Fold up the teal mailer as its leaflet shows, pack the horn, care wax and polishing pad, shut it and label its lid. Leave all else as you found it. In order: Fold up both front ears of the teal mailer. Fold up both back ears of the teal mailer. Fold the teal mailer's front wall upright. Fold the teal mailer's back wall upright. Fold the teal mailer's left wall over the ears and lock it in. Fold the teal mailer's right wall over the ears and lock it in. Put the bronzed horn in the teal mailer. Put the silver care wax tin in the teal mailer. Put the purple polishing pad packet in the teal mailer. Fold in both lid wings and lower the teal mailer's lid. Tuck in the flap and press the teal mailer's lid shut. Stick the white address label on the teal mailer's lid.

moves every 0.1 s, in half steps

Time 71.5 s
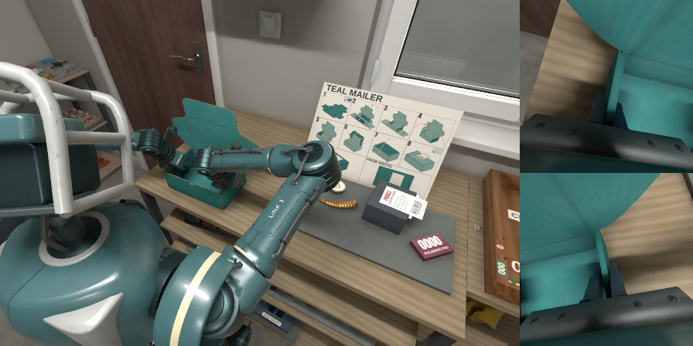C544 R480666412524585546588500453014e530596353 L432672438522588542589501453009e345622410

R504518505496500503500
R506528506
R508534507496500503500
R508532507496500503494
R507522504
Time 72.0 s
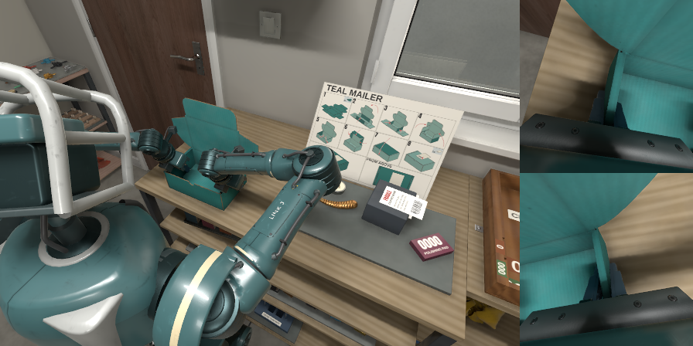C544 R481671413522587545589502454013e530599353 L432672438522588543589500454009e345622410

R503518502
L499506502
R503520502
R503530502498500499497
R503538502
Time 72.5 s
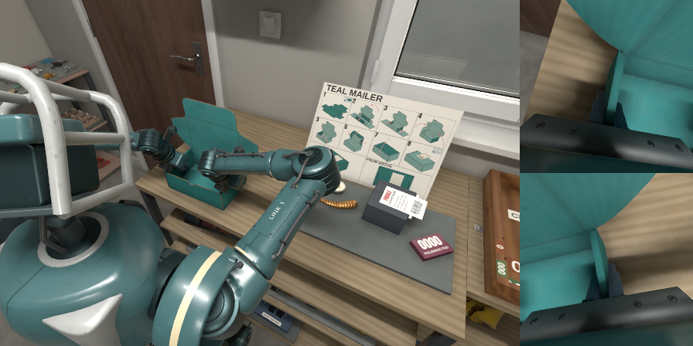C544 R481671413523587544588500453009e530599354 L432672438522588542589500454009e345622410

R503548504499500502500
R503556502
hold
R503556502499500502506
hold
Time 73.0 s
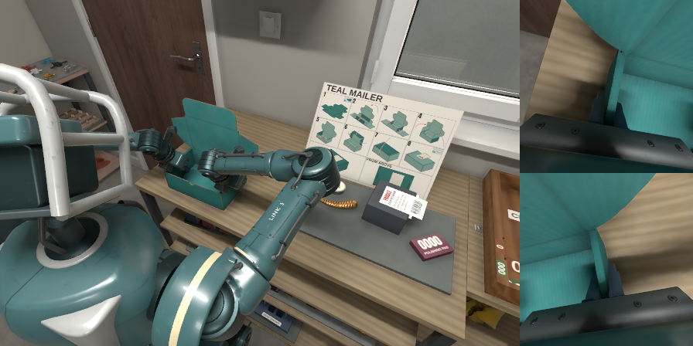C544 R481672413522587544588501453014e530600354 L432672438522588542589500454009e345622410

R503548502
hold
hold
hold
R509522505506500494520e492504507 L499506502499500502525
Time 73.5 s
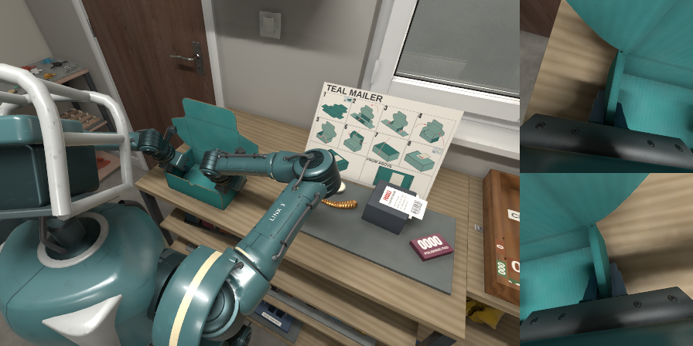C544 R480673413520589542589502454015e531601354 L432672438522588542589500454009e345622410

R509506505e495492502 L502504501
R508504507
R506500506 L501502503
R504476505 L501478503501500498500
R505440503501502498500 L501446503
